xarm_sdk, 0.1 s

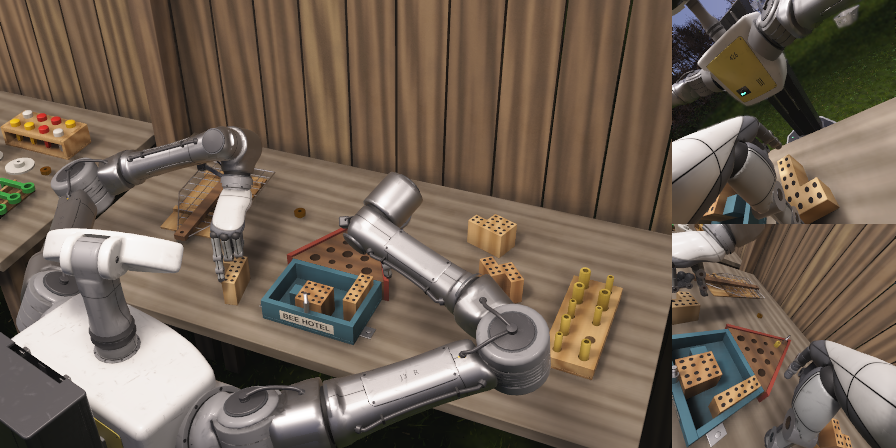R 598 -96 163, 1 -1 -100, 77 64 0, 51, tips 11 5 134, 16 97 136, 7 47 80, -11 44 71. L 484 217 90, 0 0 -100, 88 47 0, 70, tips 9 8 134, 16 -110 135, 7 -47 80, -11 -43 71. Base. Camera -431 -839 1188, 62 51 -60, 61 -79 -4
right.set_servo_cartesian([598.3, -96.4, 163.4, -179.7, 0.8, 129.6])
right.set_gripper_position(416)
right.move_thumb(11.1, 5.0, 133.9)
right.move_index(16.3, 97.2, 135.6)
right.move_middle(7.0, 46.6, 79.6)
right.move_ring(-10.6, 43.7, 71.4)
left.set_servo_cartesian([483.7, 216.5, 90.1, 179.9, -0.2, 118.0])
left.set_gripper_position(575)
left.move_thumb(9.0, 8.0, 133.6)
left.move_index(16.3, -110.0, 135.0)
left.move_middle(7.1, -46.8, 80.5)
left.move_ring(-10.7, -43.1, 71.3)
base.move(0.0, 0.0, 0.0)

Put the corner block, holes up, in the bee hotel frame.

right.set_servo_cartesian([609.8, -115.1, 168.6, -179.9, 2.6, 137.6])
right.set_gripper_position(425)
right.move_thumb(11.4, 4.0, 133.9)
right.move_index(16.4, 97.9, 135.5)
right.move_middle(6.9, 46.6, 79.7)
right.move_ring(-10.6, 43.7, 71.5)
left.set_servo_cartesian([483.4, 216.6, 90.2, 179.9, -0.3, 118.0])
left.set_gripper_position(578)
left.move_thumb(8.7, 8.1, 134.0)
left.move_index(15.5, -110.2, 135.1)
left.move_middle(7.1, -46.8, 80.4)
left.move_ring(-11.3, -43.2, 71.1)
base.move(0.1, -0.1, 0.0)
